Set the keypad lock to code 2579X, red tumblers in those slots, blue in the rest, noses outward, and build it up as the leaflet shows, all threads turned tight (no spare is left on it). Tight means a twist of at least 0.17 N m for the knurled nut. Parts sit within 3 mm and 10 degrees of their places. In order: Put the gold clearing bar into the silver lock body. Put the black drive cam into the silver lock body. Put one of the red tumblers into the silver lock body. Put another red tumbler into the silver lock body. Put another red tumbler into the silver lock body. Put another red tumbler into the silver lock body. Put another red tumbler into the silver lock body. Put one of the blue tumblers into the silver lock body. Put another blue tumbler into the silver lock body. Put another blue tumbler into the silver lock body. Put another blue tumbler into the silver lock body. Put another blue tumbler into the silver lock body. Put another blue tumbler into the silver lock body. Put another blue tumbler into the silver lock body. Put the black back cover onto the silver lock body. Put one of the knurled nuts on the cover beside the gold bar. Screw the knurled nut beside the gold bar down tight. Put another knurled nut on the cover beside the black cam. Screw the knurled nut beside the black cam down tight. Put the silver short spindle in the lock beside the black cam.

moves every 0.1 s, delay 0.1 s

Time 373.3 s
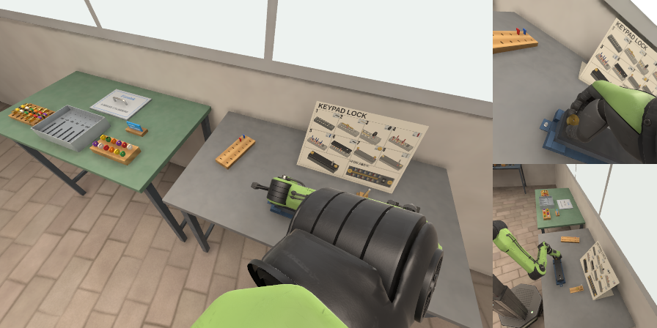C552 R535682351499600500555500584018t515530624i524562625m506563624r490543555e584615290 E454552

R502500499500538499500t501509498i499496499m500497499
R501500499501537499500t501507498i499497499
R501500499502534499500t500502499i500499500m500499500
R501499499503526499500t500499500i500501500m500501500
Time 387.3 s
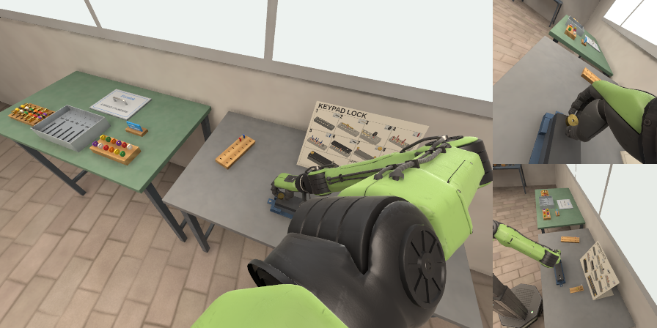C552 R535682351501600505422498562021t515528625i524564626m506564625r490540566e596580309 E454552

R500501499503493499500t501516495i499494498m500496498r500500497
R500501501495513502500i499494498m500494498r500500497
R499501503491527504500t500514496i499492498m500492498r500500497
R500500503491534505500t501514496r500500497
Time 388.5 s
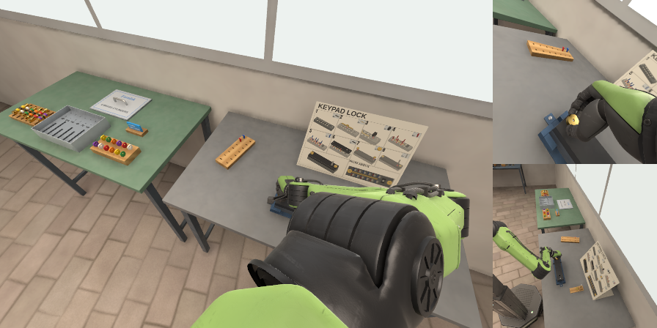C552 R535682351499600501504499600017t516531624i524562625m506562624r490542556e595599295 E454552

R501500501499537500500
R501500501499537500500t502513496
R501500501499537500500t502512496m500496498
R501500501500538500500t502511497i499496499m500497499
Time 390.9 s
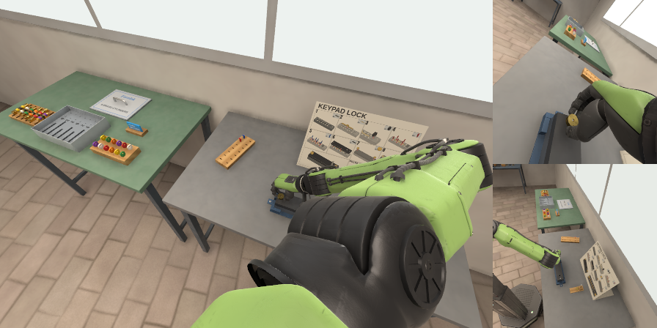C552 R535682351501600508418496557020t515528624i524564625m506563625r490540566e597581308 E454552

R500501499503493499500t501514496i499496498m500495498r500500497
R500501501495513502500t501515495i499494498m499493497
R500501502490527504500r500500497
R500500503490534505500t502514496i499493498m500493497r500500497
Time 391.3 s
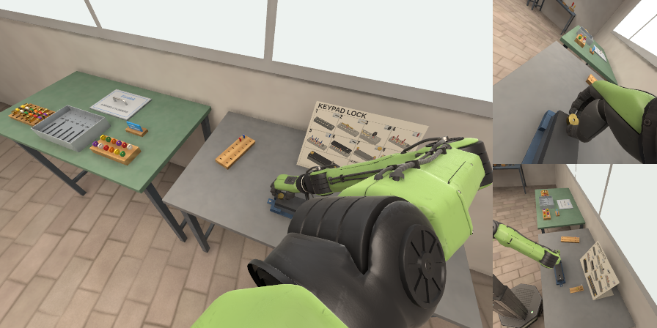C552 R535682351501600509416496555017t515531623i523564624m506562624r490540563e596580309 E454552

R499500502494536503500m500494498
R499500501497537501500r500500497
R500500501499537501500
R500500501500536501500i499494499r500501497
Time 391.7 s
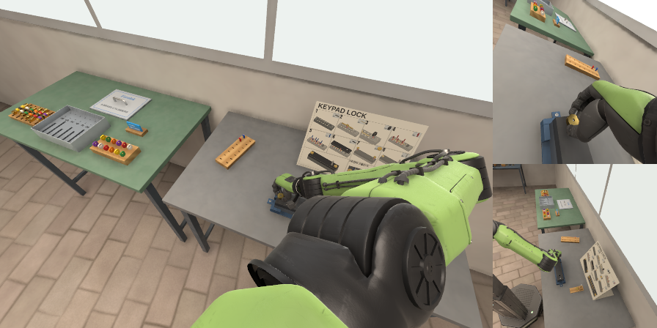C552 R535682351499600501455499589016t515531624i524563624m506561624r490540559e597585305 E454552

R500500500501535500500
R499500500501535499500
R499500501500535499500m500496499r500501499
R500500501499535499500
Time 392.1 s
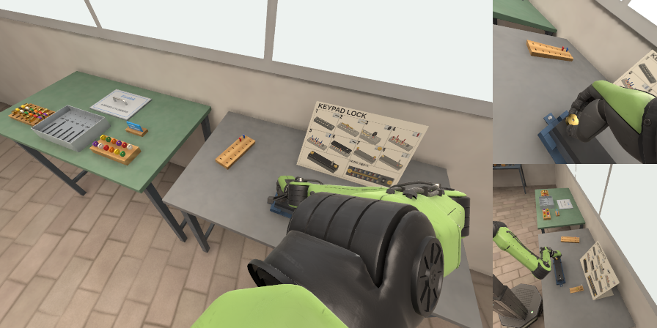C552 R535682351500600502505498600016t515531624i524563625m506561624r490541557e595599295 E454552

R500499501499536500500
R500500501499538500500t502514496r500501499
R501500501499538500500
R501500501500538500500t502513496i499495498m500497498
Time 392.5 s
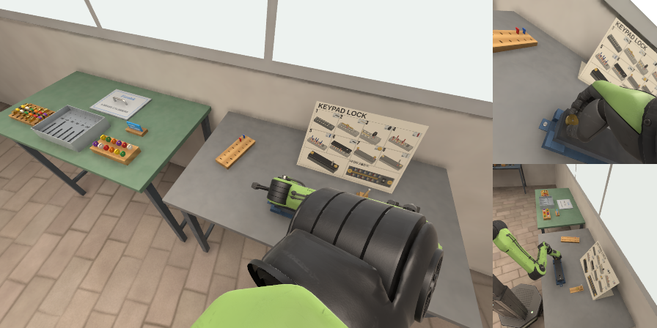C552 R535682351499600500555500583016t515531624i523563625m506561624r490542556e584615290 E454552

R501500501500538499500
R500500501501537499500t502510497i499497499m500498499
R501500500503534499500t501503499i500499500m500499500
R501500500504529499500t500499500i500501500m500500501
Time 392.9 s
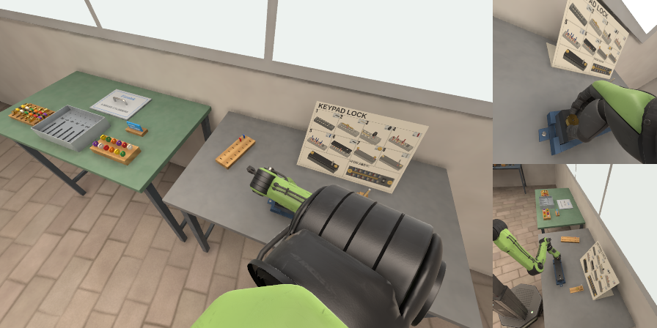C552 R535682351500600501590500543017t514531624i523563625m506561624r490543555e571625292 E454552

R501500500502517499500t501498500i500502500m500502500
R501500501501506499500t501497500i500504500m500503500
Rt501496500i500505500m500504500
Rt501496500m500506500r500498505
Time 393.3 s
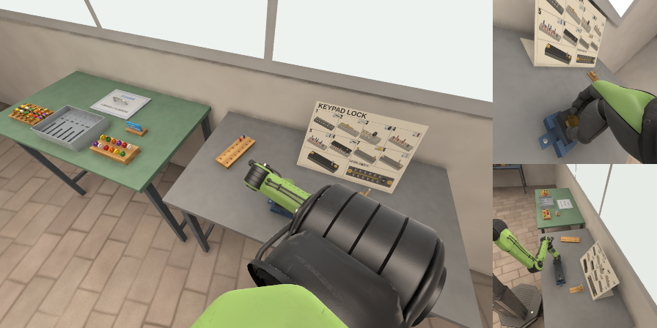C552 R535682351501600504597498523024t514526624i523566625m506564624r490543555e564627293 E454552

R500499500500497500500i500502501m500505501r500497506
R501498500498484500500i500501501r500498506
R501497501496469500500r500500505
R501498501497457500500i500501500m500501500r500500504
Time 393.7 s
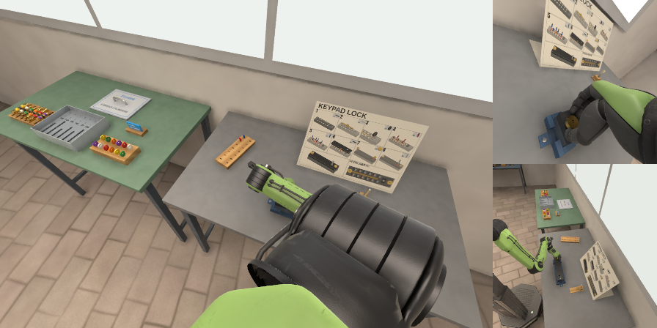C552 R536682351501600502593498537031t515524624i523570625m506569625r490540562e567626293 E454552

R500499500499451501500r500500503
R499500499500449500500
R499500499501449499500
R499500500502452500500
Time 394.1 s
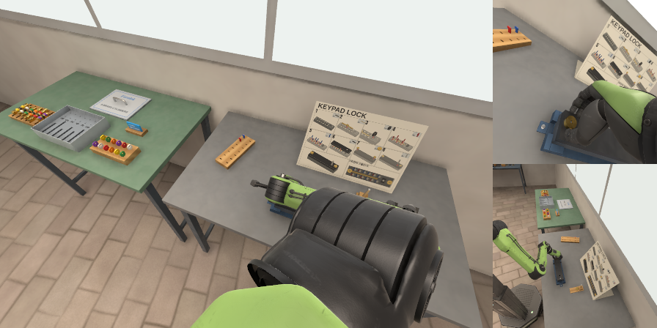C552 R536681351501600501546499589032t515523624i523570625m506570625r490540566e583616291 E454552

R499500500501455501500
R499501500500457501500
R499501500499458501500t500503501i500496500m500496500
R498501500498457500500t500504501i500495500m500495500
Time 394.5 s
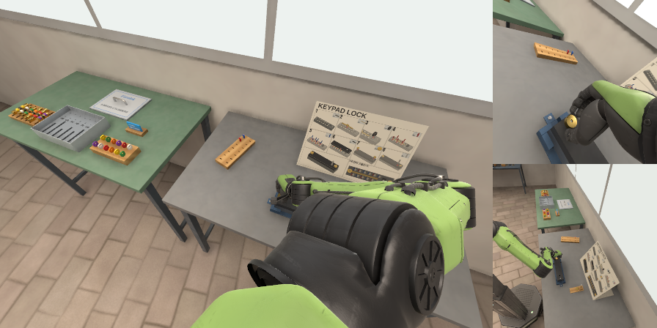C552 R535681351500600502482498598032t515523624i523570625m506570625r490540566e596595298 E454552

R498501500499456499500t500504500i500495500m500495500
R498501499503456498500t500506500i500495500m500496500
R499501498507457498500t500505499i500498500m500498500
R500500497510463497500t501510497i500496498m500496498r500500498
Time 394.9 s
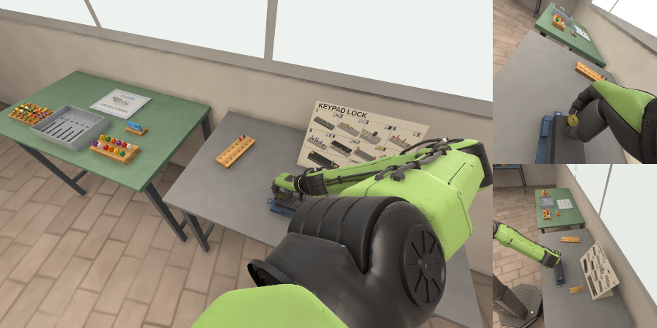C552 R535682351501600504427498568021t515528625i524564626m506564625r490540566e597581308 E454552

R500501498510473497500t501516495i499494498m500494497r500500497
R500501500503493500500i499493498r500500497
R500501502495513502500t499514496i499492498m500493497r500500497
R499501503491527504500r500500497
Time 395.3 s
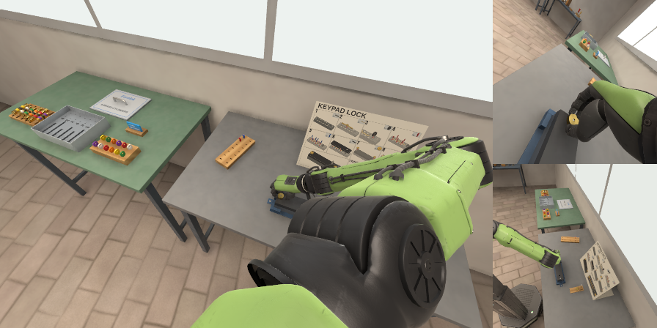C552 R535682351501599512412495547017t516531624i524563625m506563625r490540563e596580309 E454552

R500501503491534504500t500514496r500500497
R500500503494537503500t502515496r500500497
R501500503497538502500
R501500502499537501500t502513497i499496499m500495499r500501498
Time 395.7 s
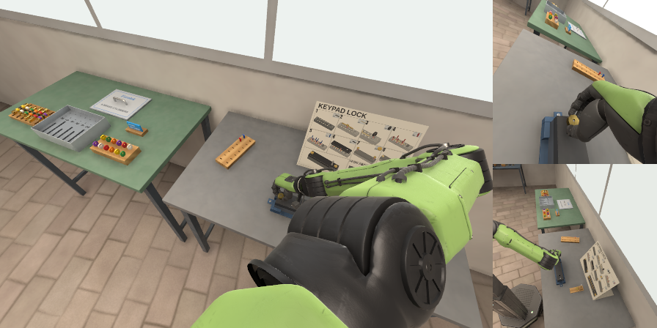C552 R535682351500600501443499582017t515530624i524561625m506562624r490540559e597582307 E454552

R501500501500537501500t502514496
R501500501501536500500t501513496r500501499
R501500501501535499500t501512497i499496499r500501499
R501500501500535499500t500509498i499497499m499497499
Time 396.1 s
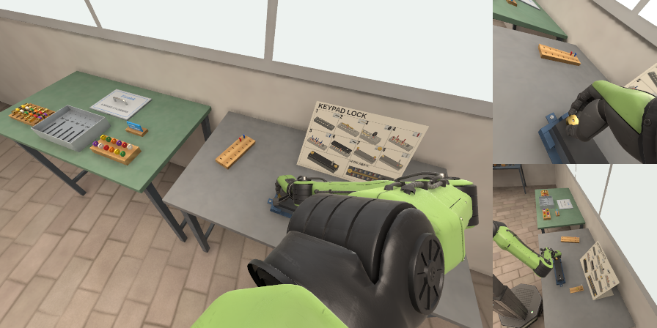C552 R535682351499600502491498600017t516530624i524562625m507562625r490541557e596594298 E454552

R501500501499536500500t500509497r500501499
R501500501499538500500i499498499m500498499r499501499
R501500501499538500500t501508498
R501500501499538500500t501509498
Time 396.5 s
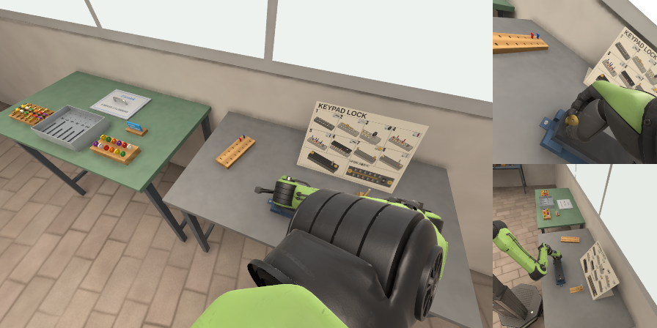C552 R535682351500600501543500590018t515529624i524563625m506562625r490543556e588611291 E454552

R501500501499538500500t502513497i499495499m500496499
R500500500500538500500t502515496
R501500500501537499500t502511497i499496499m500497499
R501500500503534499500t501503499i500499499m500499499
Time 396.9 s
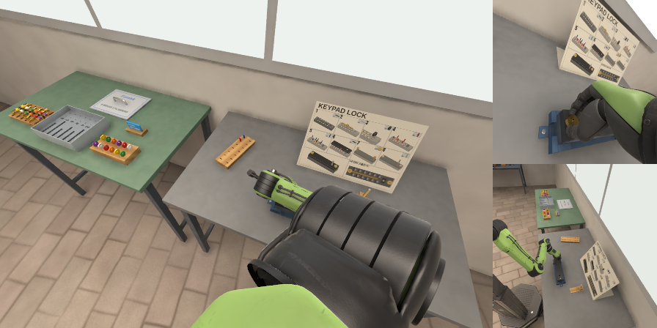C552 R535682351499600500584500554017t515530624i523563625m506562625r489543556e574623291 E454552

R501500500503526499500t500499500i500501500m500501500
R501498501501502500500t500498500i500502500m500503500
R501497501498476500500t501497500i500504500m500504500
R502497501497458500500t501496500i500505500m500504500
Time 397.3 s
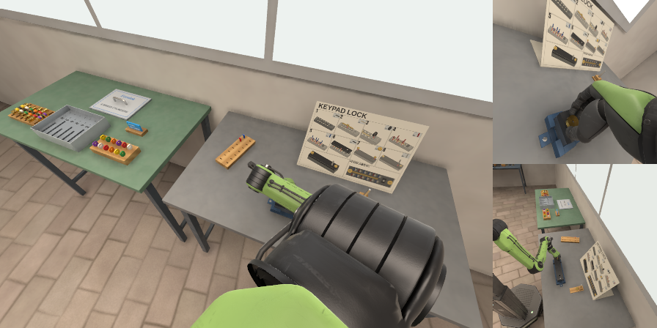C552 R536681351500600503593499537022t515527624i523564625m506564625r489543556e567626293 E454552

R501499500498450500500t500496500m500505500r500498504
R500500499500448500500i500503501r501499505
R498500499501449500500r501499505
R498500500501452500500t499500500i500501500m500501501r500499506
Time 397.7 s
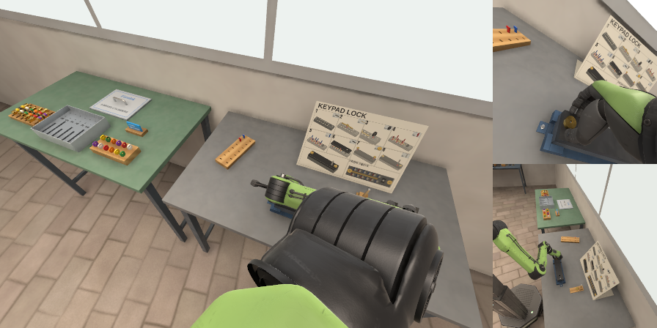C552 R536681351500600501547499588032t515523624i524569626m506569625r490541560e583616291 E454552

R498500500501454501500t500501500r500499505
R499500500500456501500
R499501500499457501500t500505500i500496500m500496500r500500502
R499501500498457500500t500505500m500494500
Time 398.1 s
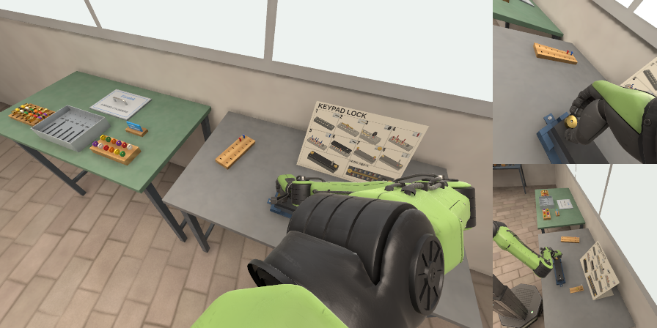C552 R535681352500600502482498598031t515524624i524570625m506570626r490540565e596595298 E454552

R499501499499456499500t500505500i500495500m500494500
R498501499503455498500t500505500i500496500m500496500
R499501498507457498500t500504499i500498500m500498499r500500499
R499500497510463497500t501510497i499496499m500496498r500500497
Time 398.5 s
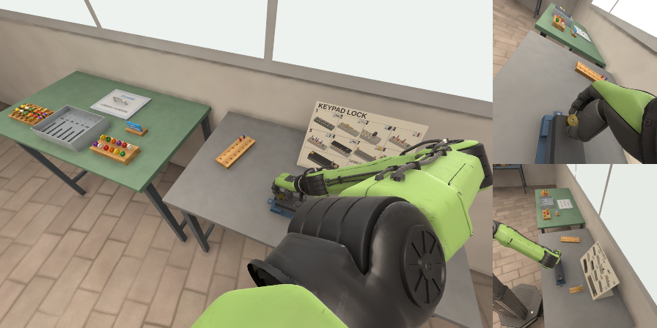C552 R535682351501600504427498568020t515529625i524564625m506563626r490540566e597581308 E454552

R500501498510473497500t501515495i499493498m499494497
R499501499503493499500t501513496r500500497
R499500501495513502500t500513496i499491497m500494497r500500497
R499501502491527504500
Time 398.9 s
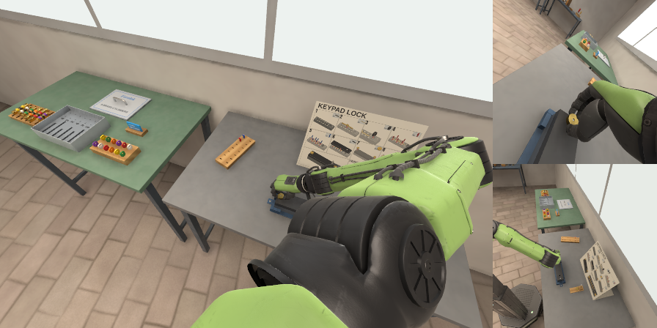C552 R535682351502599512412496547017t515532623i524564625m506562625r490540562e596580309 E454552

R500500502491534504500m500494498r500500497
R500500502493537503500t503514496
R500500501497537502500t504514496r500501497
R500500501500536501500
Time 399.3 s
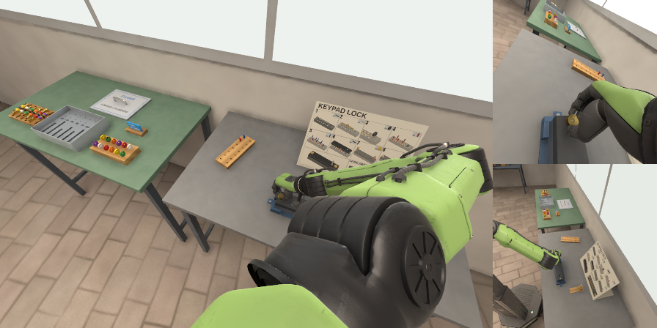C552 R535682351499600501444499583016t514531624i524563625m506561624r490541559e597582307 E454552

R500500500501536501500
R500500500501535500500t503514496i499494498m500497499r500501498
R500499500501534499500
R500499501500535499500t502513496r500501499
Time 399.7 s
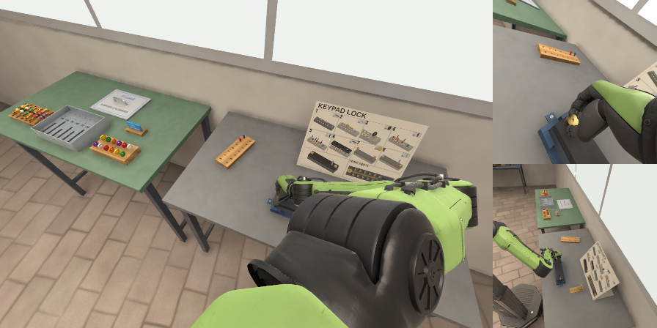C552 R535682351499600501492498600016t514531624i524563625m506561624r490542556e596595298 E454552

R500500501499536500500
R500500501499536500500t503513497r500501500
R500499501499537500500
R500499501499538500500
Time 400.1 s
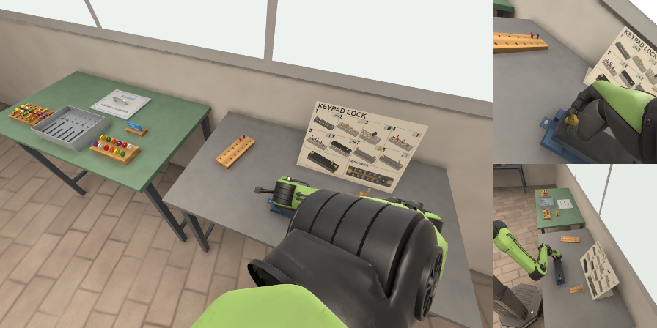C552 R535682351499600501543500590016t514531624i524563625m506561624r490543556e588611291 E454552

R501500501499538500500
R501500501500538499500t504511497i499495499m500498499
R501500501501537499500t503508498i499496499
R501500501503534499500t501503500i500498500m500499500
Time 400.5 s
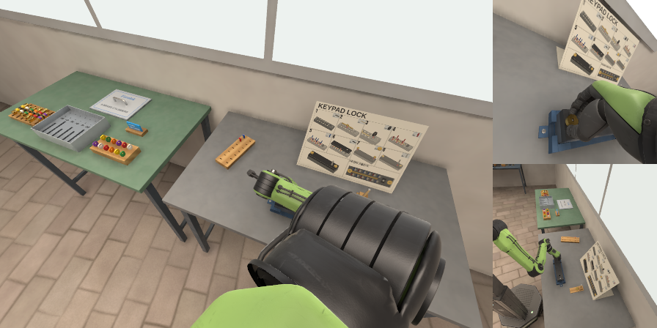C552 R535682351499600500584500554017t514531624i524563625m506561624r490543556e574623291 E454552

R501500501504529499500t500499500i500501500m500501500
R501500501503517499500t500498500i500502500m500502500
R502500501501506499500t501497500i500503500m500503500
Rt501496500i500504500m500504500
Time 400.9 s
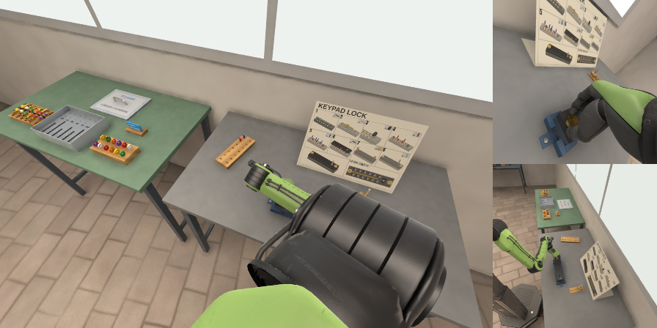C552 R535682351501600505597498523021t513528624i524565625m506563624r490543556e565627293 E454552

R501500500t501495500i500504500m500506500r500498504
Rt501496500i500503500r500499505
Rt501498500i500502500m500503501r500499505
R500499500500497500500t501500500r500499505
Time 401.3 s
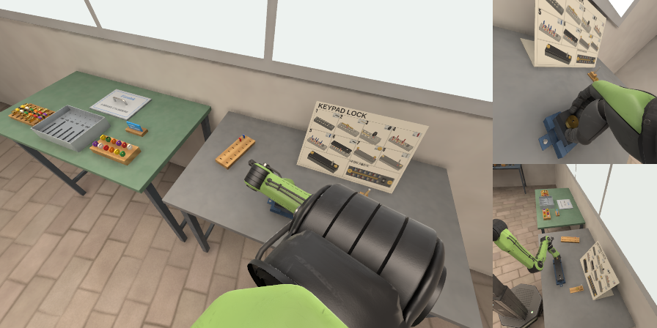C552 R535682351501600504597498523031t514523624i524569625m506569625r490542560e564627293 E454552

R501498500498484500500r500499505
R501497501496469500500r500499504
R501498501497457500500
R500499500499451500500
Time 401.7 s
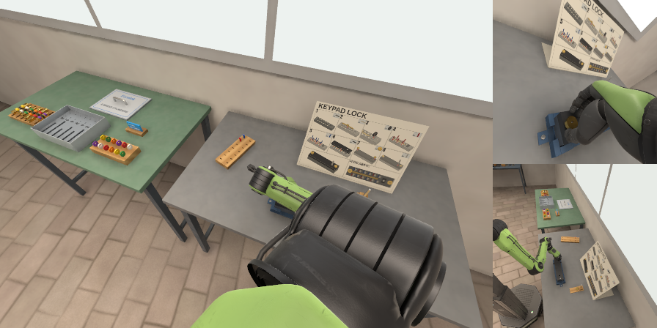C552 R536681351500600501586499551032t515523624i524570625m506570625r490540566e570625292 E454552

R499500499500449500500
R498500499501450500500
R498501500501452500500
R499500500501455501500
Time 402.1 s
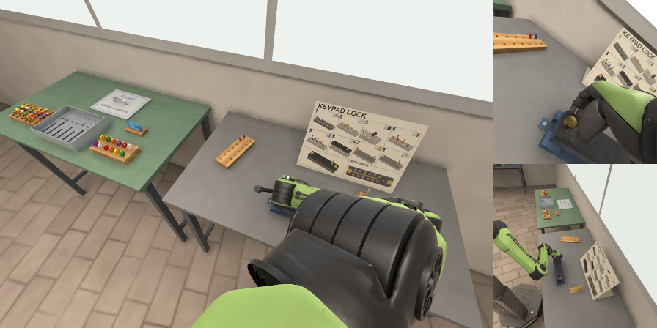C552 R535681351501600501530499595032t515523624i524570625m506570625r490540566e587611291 E454552

R500500500500457501500
R500501500499458501500t500505500i500497500m500495500
R499501501498457500500i500496500
R498501500499456499500t500505500i500496500m500495500
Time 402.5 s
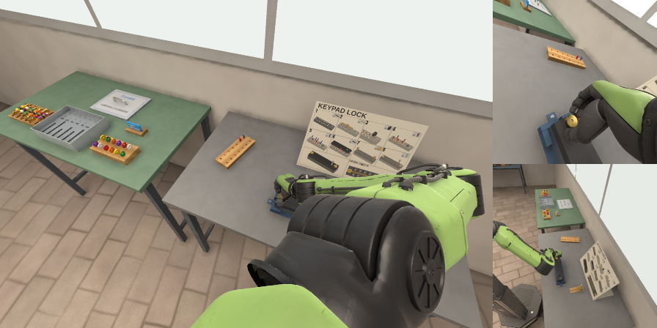C552 R535681351500600501467499595027t515526624i524568625m506567626r490540566e597591301 E454552

R498501499503456498500t500505500i500496500m500496500
R499501498507457498500t500501499i499500500m500499499
R500500497510463497500t500506498i499498499m500497498r500500499
R500501498510473497500t500513496i499496498m500495497r500500497
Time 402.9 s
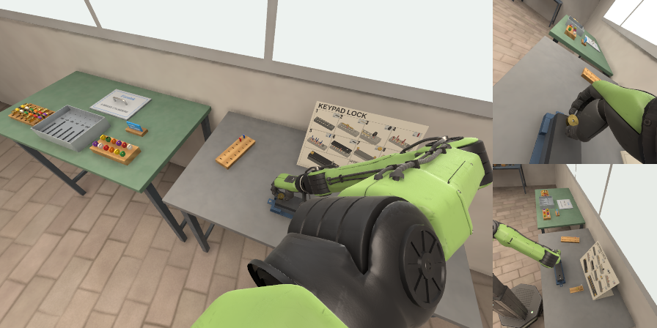C552 R535682351501600508418497557021t516529624i523565625m506564625r490540566e596580309 E454552

R499501500503493500500t501516495i500493498m500493497
R499500502495513502500r500500497
R499501502491527504500t500514496r500500497
R499500502491534504500t501511497i499495499m500494498
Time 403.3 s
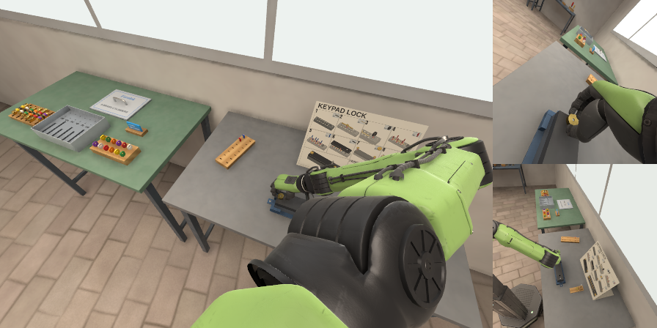C552 R535682351501600509416496555017t516531623i524563624m506562624r490540562e596580309 E454552

R499500502494537503500t502510497i499497499m500496499r500500497
R500500502497537502500
R500500501499537501500r500501497
R500500500500536501500t502514497
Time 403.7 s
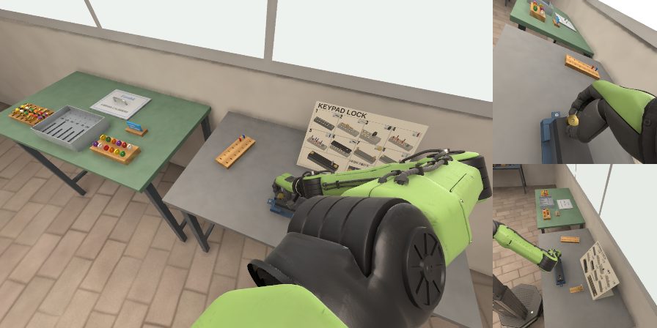C552 R535682351499600501449499586018t515530624i524563624m506562624r490540559e597585305 E454552

R500500500501535500500t501512497r500501498
R500500501501535500500t502513497r500501498
R499500501500535499500t502515496i499495499m499495498
R500500501499535499500t502516495r500501499
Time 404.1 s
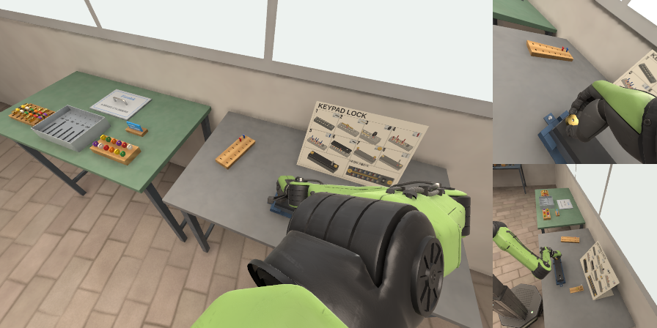C552 R535682351499600502505498600018t516530624i524563624m506562624r490542556e595599296 E454552

R500500501499536500500
R500500502499537500500i499494498
R501500502499538500500
R501500501500538500500
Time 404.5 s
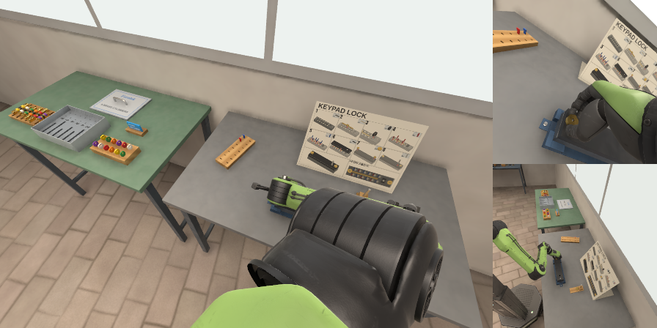C552 R535682351499600500555500584017t516530624i523563624m506562624r490543556e585615290 E454552

R501500501500538499500
R501500501501538499500t501512497i499496499m500496499
R501500501503535499500t500504499i500499500m500499500
R501500500503526499500t500499500i500501500m500501500
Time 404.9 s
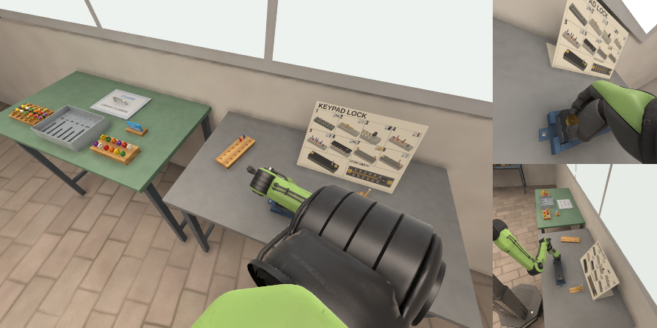C552 R535682351500600501590500543018t516530624i523563624m506562624r490543556e571625292 E454552

R502498500500501499500t501498500i500502500m500502500
R502497501497475500500t501497500i500503500m500503500
R502498501497458500500t501497500i500504500m500504500
R501499500499451500500i500502500
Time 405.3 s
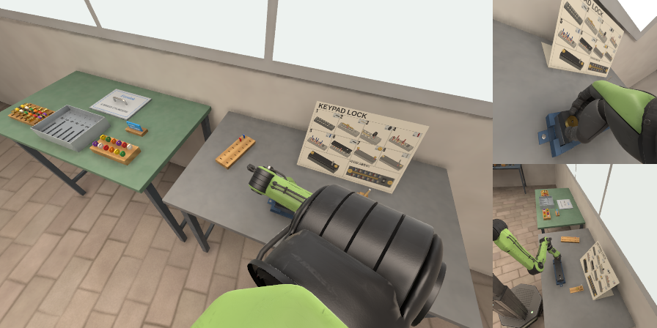C552 R536681351501600501590499544023t516527624i523565625m506564624r490543556e570625292 E454552

R500500500500448500500
R499500500501449500500t500499500m500501500r500499502
R498500500502452500500m500501500
R498500500501455501500t499499500r500499502
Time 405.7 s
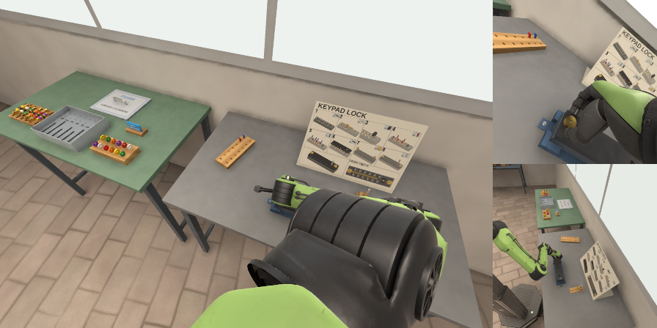C552 R536681351501600501530499595028t516525624i523567625m506568624r490542557e587611291 E454552

R499501500500456501500i500502500m500502500r500499504
R500501500499457501500t499504500i500499501m501497501r500498509
R499501500498457500500t499505500i500498501
R498500500499456499500i500497500m500496500r500500504
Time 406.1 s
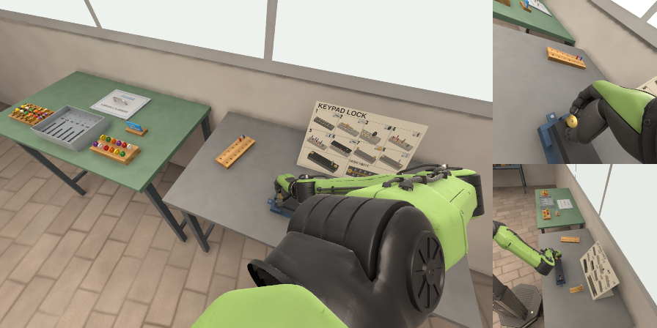C552 R535681351500600501467499594026t515526624i523568625m506567625r490540564e597591301 E454552

R498501499503456498500i500497500m500499500
R499501498507457498500t500504499i500498499m500498499
R500501497510463497500t501510497i500496499m500495498r500500497
R500501498510473496500t501516495i499494498m500493497
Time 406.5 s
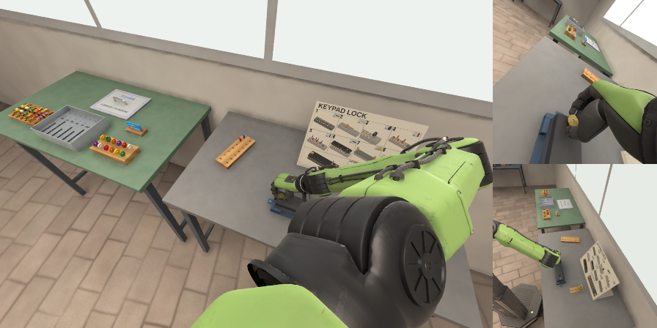C552 R535682351501600506422497562021t515529624i523565625m506565625r490540566e597580309 E454552

R499501500503493499500i499494498r500500497
R499500502495513503500i499493498m499493497r500500497
R499500503491527504500
R500500503491534504500i499494499r500500497
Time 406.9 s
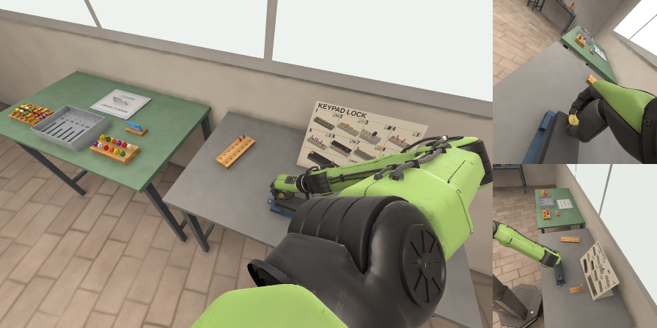C552 R535682351501600509416496554017t516531623i523563624m506563624r490540561e596580309 E454552

R500500502493537503500i499495499m500493498r500501497
R500500502497538502500
R500500502499538501500t500514496m500494498r500501498
R500500501500537501500
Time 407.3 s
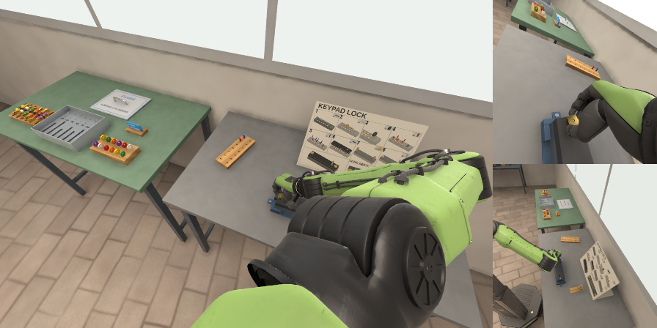C552 R535682351499600501455499589017t516530624i523562625m506562624r490541558e597585305 E454552

R501500501501536500500
R501500501500535499500r500501499
R501500501500535499500
R501500501499536499500
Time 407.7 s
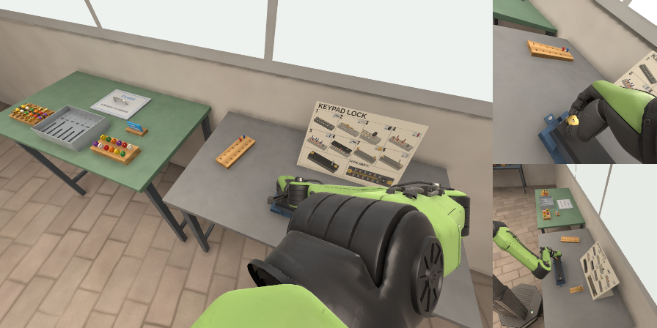C552 R535682351499600502504498600017t516530624i523562625m506562624r490542557e595599295 E454552

R501500501499537500500
R501500501499538500500
R501500500499538500500
R501500500500538500500
